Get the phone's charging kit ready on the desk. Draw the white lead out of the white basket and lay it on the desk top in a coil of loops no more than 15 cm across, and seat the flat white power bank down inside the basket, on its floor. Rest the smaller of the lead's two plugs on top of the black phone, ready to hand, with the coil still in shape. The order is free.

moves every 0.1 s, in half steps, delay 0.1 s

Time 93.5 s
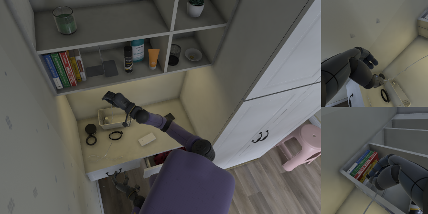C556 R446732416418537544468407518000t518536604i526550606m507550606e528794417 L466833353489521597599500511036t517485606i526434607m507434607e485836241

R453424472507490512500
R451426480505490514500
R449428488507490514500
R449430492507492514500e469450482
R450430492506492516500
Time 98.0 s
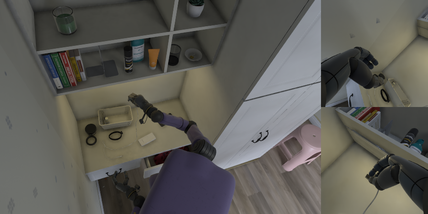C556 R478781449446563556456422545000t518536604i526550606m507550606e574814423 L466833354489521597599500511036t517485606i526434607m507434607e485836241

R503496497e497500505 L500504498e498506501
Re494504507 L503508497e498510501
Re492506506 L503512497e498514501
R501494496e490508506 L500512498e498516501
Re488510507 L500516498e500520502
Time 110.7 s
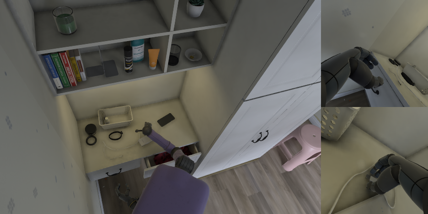C556 R505916470500600499517500599023t517521606i526560606m507560606e563899414 L466903354489521597599500511036t517485606i526434607m507434607e482909242

R501494496t500499500i500501500m500501500
R503488497t500487500i500513500m500513500
R502478499t500475500i500524500m500522500
R501466496t500475500i500527500m500522501
R500460492500498500500m500519500
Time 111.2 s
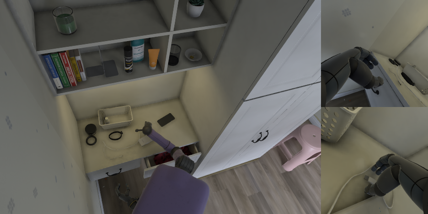C556 R505912469500600500517500599063t517501606i526579607m507579607e563898415 L466903354489521597599500511036t517485606i526434607m507434607e482909242

R502462482502488500500t500490498
R503466472504476501500
R503470464504468499500t500497499
R500474459504466499500
R501480455504464501500
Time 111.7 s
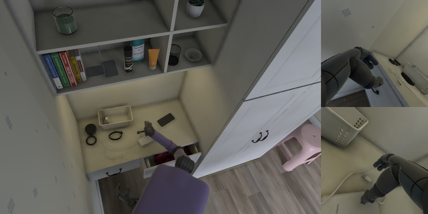C556 R505904462500600503495497600083t517491605i526589607m507589607e568898415 L466903354489521597599500511036t517485606i526434607m507434607e482909242

R503486455502464500500
R504494458502464500500
R504500458500464500500
R505506456500464500500
R504508458500466500500
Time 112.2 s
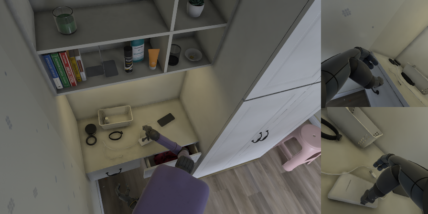C556 R506903451498600503462496593083t517491605i526589607m507589607e578899412 L466903354489521597599500511036t517485606i526434607m507434607e482909242

R504506468500474500500
R503504478500482500500e521494499
R503500488
hold
hold
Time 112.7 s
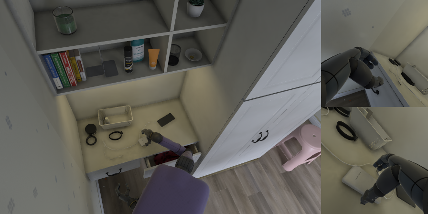C556 R506905446498600503450496586083t517491605i526589607m507589607e583898411 L466903354489521597599500511036t517485606i526434607m507434607e482909242

R500498498
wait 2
R507514504499498498500
R512530509497496497500
R511538507
R504538501500498500500
R500530498
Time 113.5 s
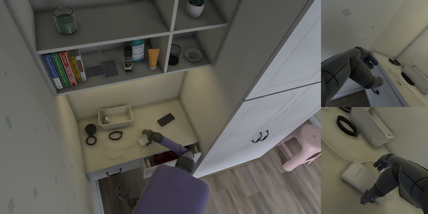C556 R508912448499600501448498586083t517491605i526589607m507589607e587899408 L466903354489521597599500511036t517485606i526434607m507434607e482909242

R500518498
R500508498
hold
hold
hold
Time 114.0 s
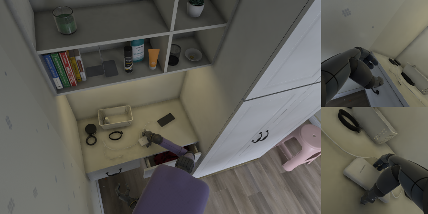C556 R508916448499600501448498585083t517491605i526589607m507589607e587900406 L466903354489521597599500511036t517485606i526434607m507434607e482909242

Rt500515501i500489500m500489500
hold
Rt500514501i500489500m500489500
Rt500504500i500501500m500501500
Rt500508501i500495500m500498500
Rt501519500i500487500m500494500
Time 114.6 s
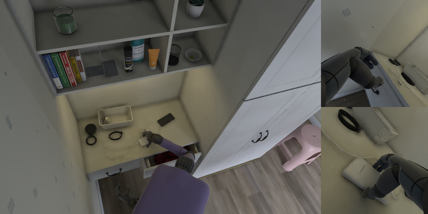C556 R508916448499600501448498585064t517502606i526582607m507582607e587900406 L466903354489521597599500511036t517485606i526434607m507434607e482909242

Rt501527498i500480498m500490500
Rm500490500
Rt501526497i500480498m500489499
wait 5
R504496493
R508492485
